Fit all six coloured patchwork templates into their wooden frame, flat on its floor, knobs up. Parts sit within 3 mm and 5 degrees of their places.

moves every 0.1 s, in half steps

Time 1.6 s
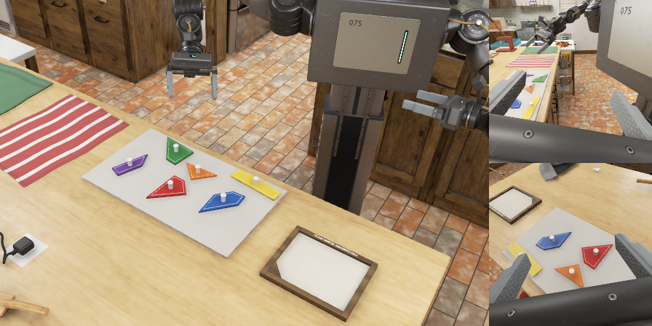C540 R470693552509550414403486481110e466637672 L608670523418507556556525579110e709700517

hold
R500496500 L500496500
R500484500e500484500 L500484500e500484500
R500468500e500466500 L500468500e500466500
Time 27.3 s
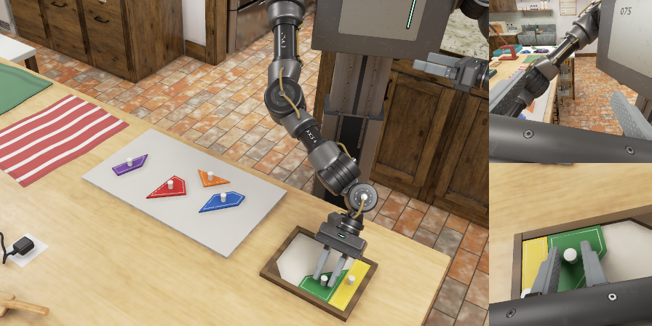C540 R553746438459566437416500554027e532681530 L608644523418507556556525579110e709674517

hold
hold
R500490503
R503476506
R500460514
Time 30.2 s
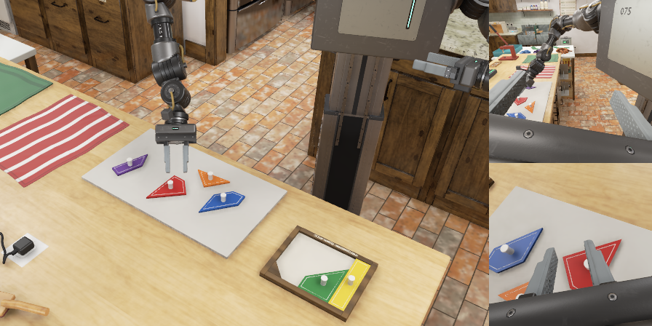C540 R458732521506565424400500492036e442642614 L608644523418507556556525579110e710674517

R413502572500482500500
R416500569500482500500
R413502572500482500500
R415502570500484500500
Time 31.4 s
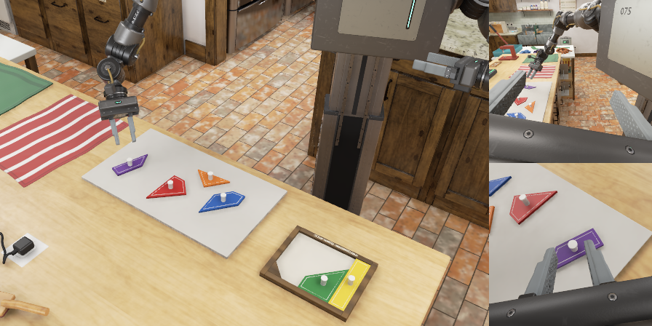C540 R420733551525565428406500466036e442636622 L608644523418507556556525579110e709674517

hold
hold
R503510494
R505522486
R507536476
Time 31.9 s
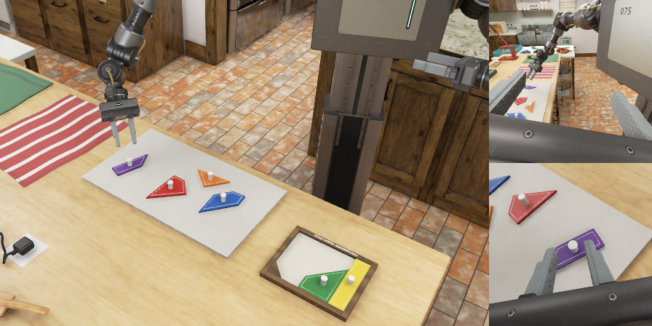C540 R421735550525565428406500467036e442638621 L608644523418507556556525579110e709674517

R508544472
R510544470
R510538476
R507526484
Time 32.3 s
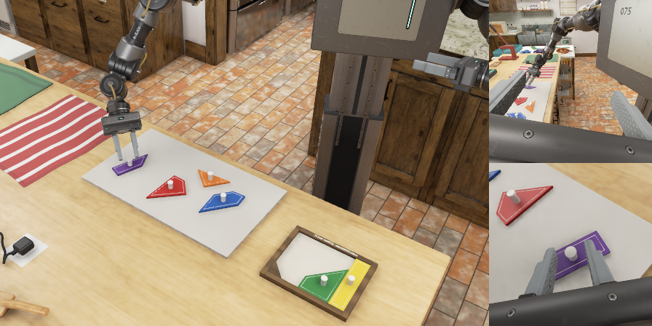C540 R422743544525565428406500466036e442646616 L608644523418507556556525579110e709674517

R504516490
R500506494
hold
hold
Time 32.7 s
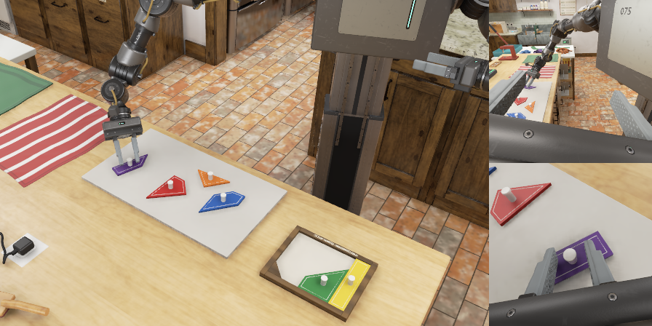C540 R423745543525565428406500467036e443649615 L608644523418507556556525579110e709674517

R501500501500500500464
hold
hold
R500498500
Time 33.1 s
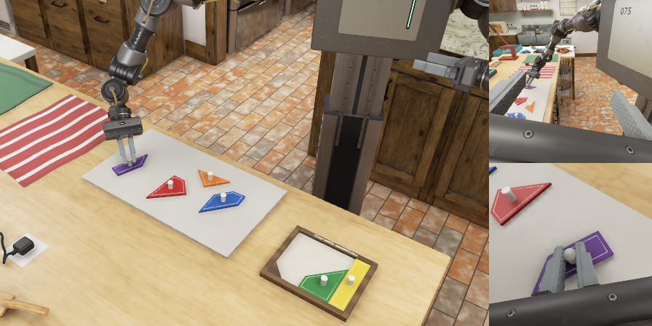C540 R423745543525565428406500467014e443649615 L608644523418507556556525579110e709674517

hold
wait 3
R500486500
R501470499
R510454496500502500500
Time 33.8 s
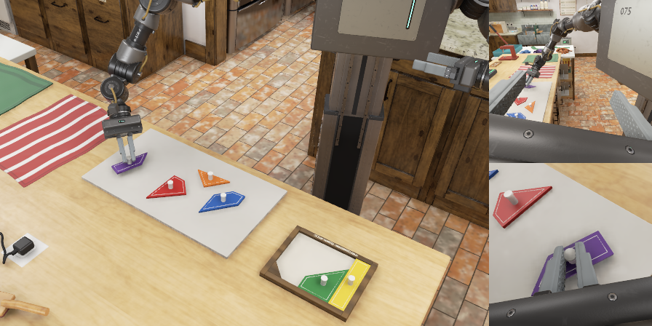C540 R423743543525565428406500467014e442646616 L608644523418507556556525579110e709674517

R522444488500506500500
R545448474500512500500
R566458461500518500500
R584476451500522500500
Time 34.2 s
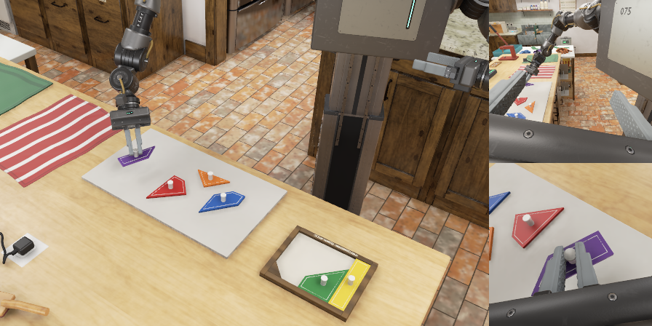C540 R431733538519565427403500475014e441636621 L608644523418507556556525579110e709674517

R593488445500524500500
R597498444499526499500
R597500444499526499500
R597500444500526500500
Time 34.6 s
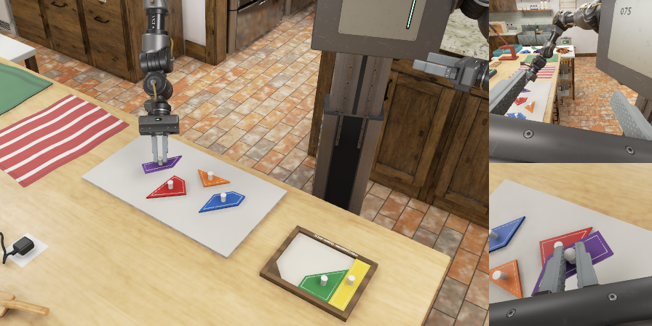C540 R451732527506565424400500492014e441637619 L608644523418507556556525579110e709674517

R598500442500526500500e501540450
R595500442500526500500e505550438
R595498442500526500500
R598502445500528500500
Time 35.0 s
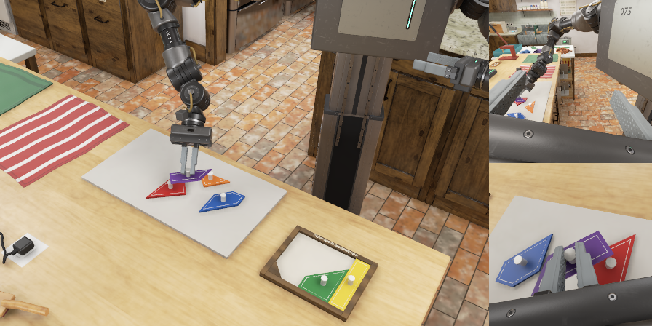C540 R471731515492565424401500511014e442648608 L608644523418507556556525579110e709674517

R595500445500528500500
R595500445500526500500
R594498444500526500500
R597500444500528500500
